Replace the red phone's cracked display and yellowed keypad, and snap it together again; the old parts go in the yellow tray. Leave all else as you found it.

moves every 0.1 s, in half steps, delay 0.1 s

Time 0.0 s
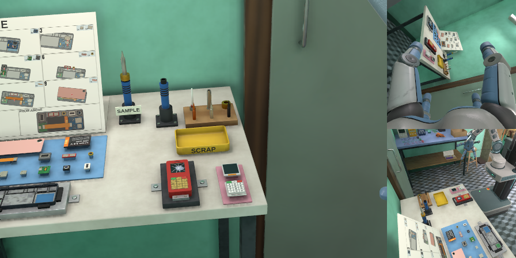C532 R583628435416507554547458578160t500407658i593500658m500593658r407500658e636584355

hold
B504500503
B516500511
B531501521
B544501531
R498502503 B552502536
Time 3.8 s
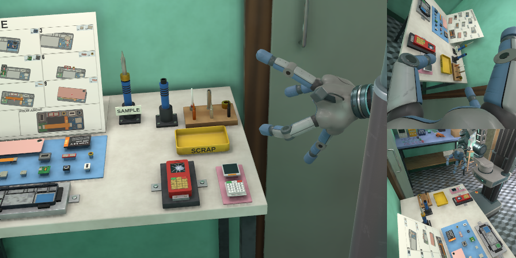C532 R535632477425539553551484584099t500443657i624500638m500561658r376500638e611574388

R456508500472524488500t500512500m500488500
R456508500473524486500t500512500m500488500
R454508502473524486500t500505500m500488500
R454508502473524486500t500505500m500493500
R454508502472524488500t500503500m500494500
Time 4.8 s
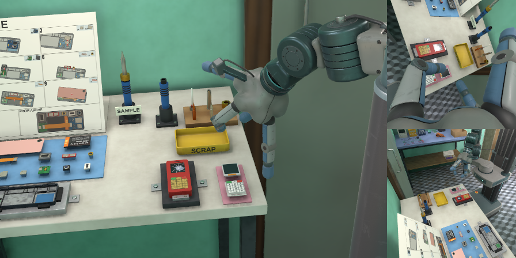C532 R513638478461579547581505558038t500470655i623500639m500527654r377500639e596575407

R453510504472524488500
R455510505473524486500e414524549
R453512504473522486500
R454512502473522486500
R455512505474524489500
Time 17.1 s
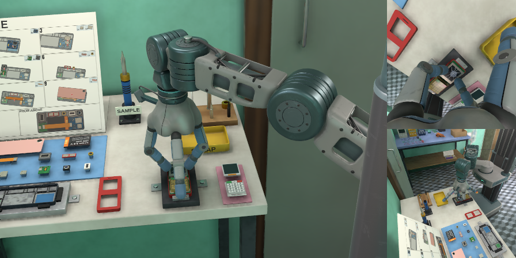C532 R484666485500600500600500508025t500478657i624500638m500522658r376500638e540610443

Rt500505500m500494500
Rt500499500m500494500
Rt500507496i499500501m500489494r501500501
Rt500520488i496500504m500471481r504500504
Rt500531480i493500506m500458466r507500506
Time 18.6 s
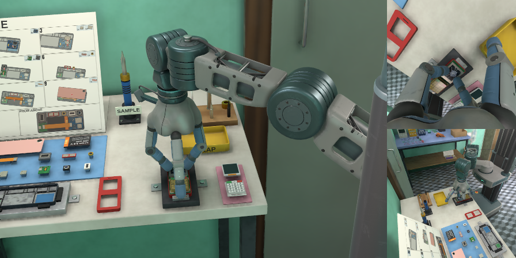C532 R484666485500600500600500508020t500480658i604500653m500519658r396500653e540609443

R500492500
R500490500i496500502r504500502
R500488500
R501490498
R500498500
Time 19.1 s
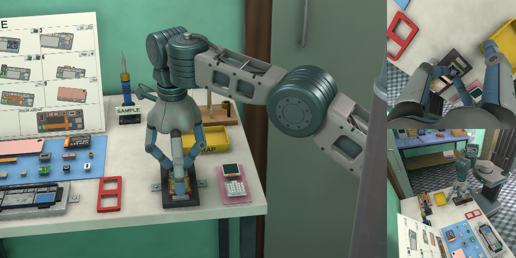C532 R484665485500600500600500508020t500480657i598500655m500519658r402500655e540608443

R500498500
hold
hold
R487482505
R466466510
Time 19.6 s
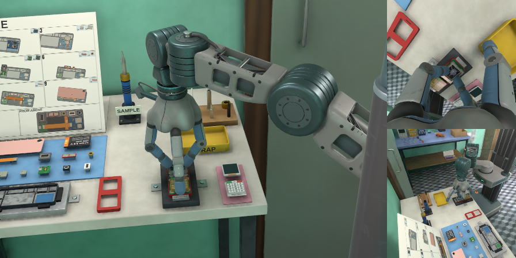C532 R484664485500600500600500508020t500480657i597500656m500519658r403500656e540608443

R432474520
R407494527
R408520526
R427540519
R462550512
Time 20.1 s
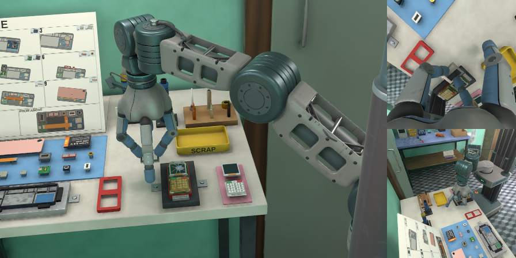C532 R467661490500600500600500508020t500480657i597500656m500519658r403500656e523605448

R485550507
R500536503
R502522501
R500512500
hold
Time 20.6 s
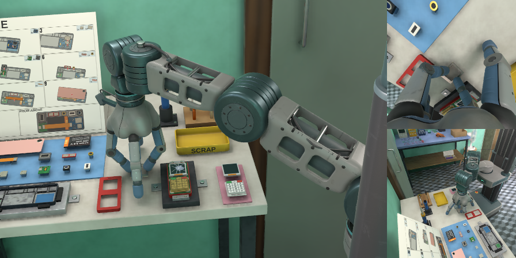C532 R462671491500600500600500508020t500480657i597500656m500519658r403500656e518615450

hold
Rt500533478m500454461
Rt500525484i507500496m500464473r493500496
Rt500508495i518500489m500486491r482500489
Rt500496500i518500489m500504499r482500489
Rt500493501i515500490m500506499r485500490
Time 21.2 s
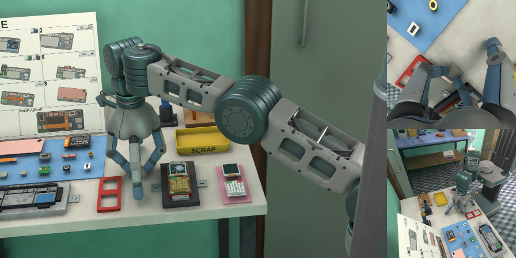C532 R462672491500600500600500508020t500480657i608500650m500520658r392500650e518615450

Rt500493501i512500491m500508500r488500491
Rt500497501i509500492m500505501r491500492
hold
Rt500501500
hold
hold
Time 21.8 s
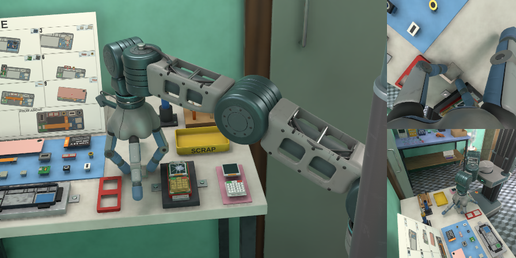C532 R462672491500600500600500508032t500474658i624500638m500526658r376500638e518615450

hold
R500472500t500499500
R501446498500498500500
R505438496500490500500
R511448495500480500500
R515468496500470500500
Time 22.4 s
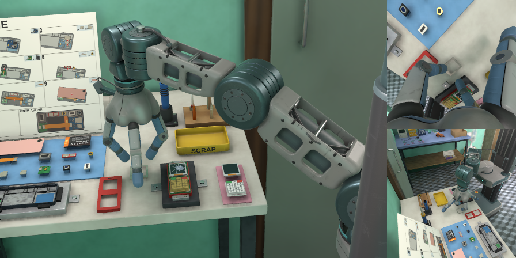C532 R462662491500600500599500513033t500474658i624500638m500526658r376500638e519607449

R518488496500464500500
R521500495498460499500
R521500495498460499500
R519500494500460500500
R519500494500460500500
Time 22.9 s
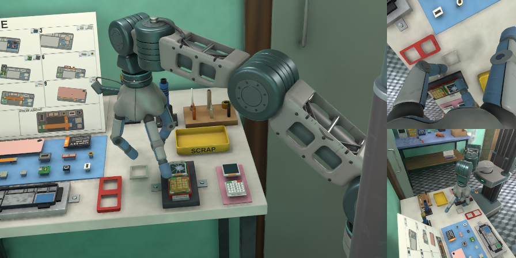C532 R467660490500600500591500542033t500474658i624500638m500526658r376500638e524603449

R521498495500460500500
R521498495500460500500
R519500494500462500500e527486500
R519498494500462500500e526484499
R519498494498460499500e523488499
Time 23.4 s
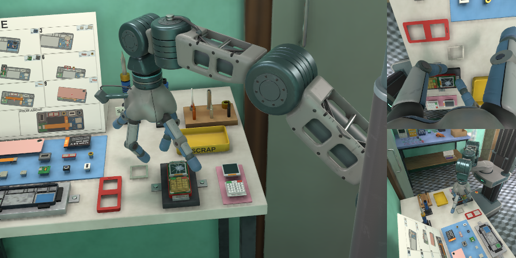C532 R473660488500600501568499574033t500474658i624500638m500526658r376500638e532600448

R521498495498460499500e521484498
R521500495500460500500e521486495
R519500494500460500500
R521500495500462500500
R521500495498462499500
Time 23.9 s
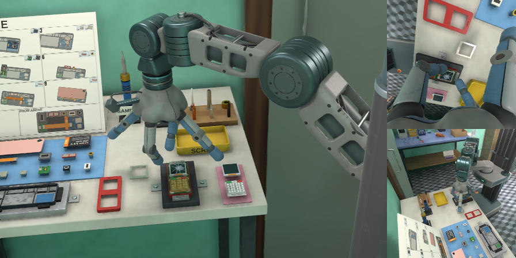C532 R478659486500600501536499593033t500474658i624500638m500526658r376500638e537597447

R519500494498460499500
R519500494500460500500
R519502494500462500500
R519504494500464500500
R514520498500474500500
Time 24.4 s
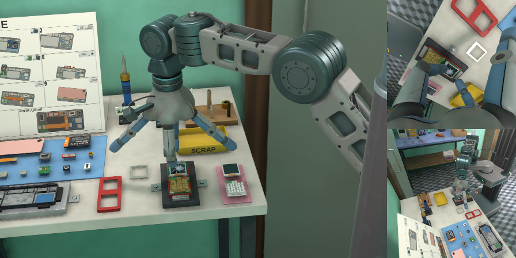C532 R483660485500600500502500600033t500474658i624500638m500526658r376500638e542594445

R507536497500486500500
R503532500
R501520498
R500510500500500500500
R500506500
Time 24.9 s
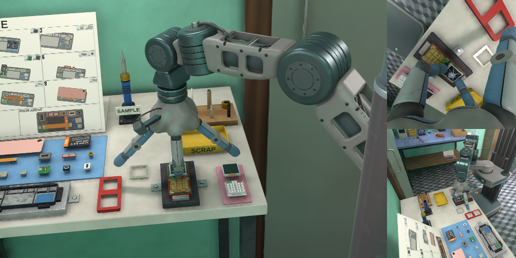C532 R484666484500600501492500600033t500474658i624500638m500526658r376500638e544594445

hold
hold
Rt500505500m500494500
hold
Rt500505500m500494500
Rt500506500m500494500
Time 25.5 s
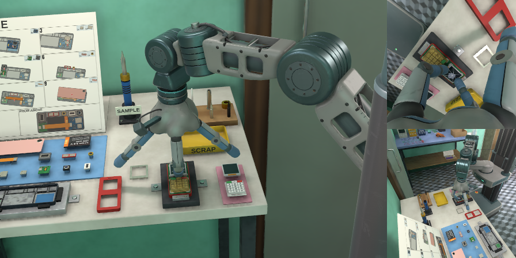C532 R484666485500600501492499600025t500478658i624500638m500522658r376500638e544595445

Rt500505500m500499500
Rt500504498i499500500m500493497r501500500
Rt500507495i497500503m500487493r503500503
Rt500510494i493500506m500482491r507500506
hold
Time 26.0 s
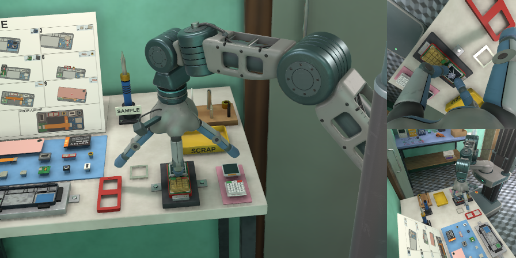C532 R484666485500600501492499600024t500479658i622500640m500522658r378500640e544594445

Ri493500505r507500505
Ri493500505r507500505
Ri493500505r507500505
Ri493500505r507500505
Ri493500505r507500505
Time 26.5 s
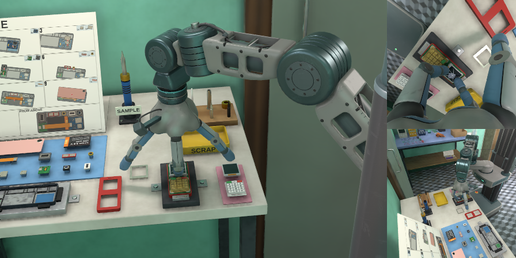C532 R484666485500600501492499600023t500479658i612500648m500522658r388500648e544594445

R502490504i493500504r507500504
R503466510i493500504r507500504e499500504
R508456533e500508514
R516466568i495500503r506500503e491516533
R522486597e485520548
